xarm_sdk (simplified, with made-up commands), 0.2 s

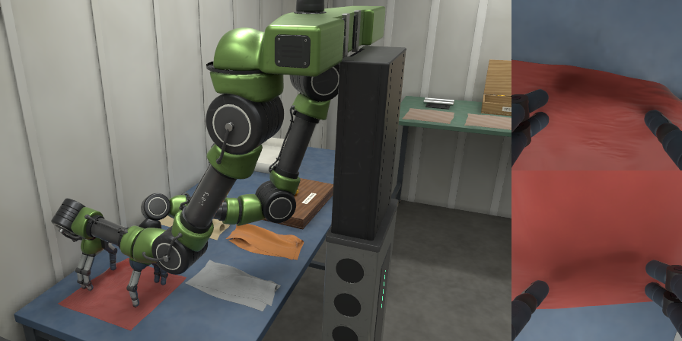R 431 148 891, 0 -2 -100, -2 -100 2, 90, tips 0 -54 146, 12 53 146, -12 53 147. L 605 145 889, 0 2 -100, -2 -100 -2, 90, tips 0 54 146, 12 -53 147, -12 -53 147. Base. Camera -304 1018 1690, 39 -84 -38, -91 -42 -1
right.set_servo_cartesian([431.3, 148.4, 890.6, 179.0, 0.0, -1.1])
right.set_gripper_position(608)
right.move_thumb(0.0, -54.3, 145.8)
right.move_index(11.5, 53.0, 146.3)
right.move_middle(-11.5, 52.9, 147.0)
left.set_servo_cartesian([605.5, 144.8, 889.0, -179.0, 0.0, -1.1])
left.set_gripper_position(604)
left.move_thumb(0.0, 54.1, 145.5)
left.move_index(11.5, -52.7, 147.0)
left.move_middle(-11.5, -52.6, 146.9)
base.move(0.0, 0.0, 0.0)

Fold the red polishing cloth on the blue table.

right.set_servo_cartesian([431.4, 148.6, 880.9, 179.0, -0.1, -1.1])
right.set_gripper_position(611)
right.move_thumb(0.0, -54.6, 145.8)
right.move_index(11.5, 53.4, 147.1)
right.move_middle(-11.5, 53.3, 147.0)
left.set_servo_cartesian([605.6, 144.9, 879.1, -179.0, -0.1, -1.1])
left.set_gripper_position(607)
left.move_thumb(0.0, 54.6, 145.4)
left.move_index(11.5, -53.5, 146.9)
left.move_middle(-11.5, -52.6, 146.8)
base.move(0.1, 0.0, 0.0)
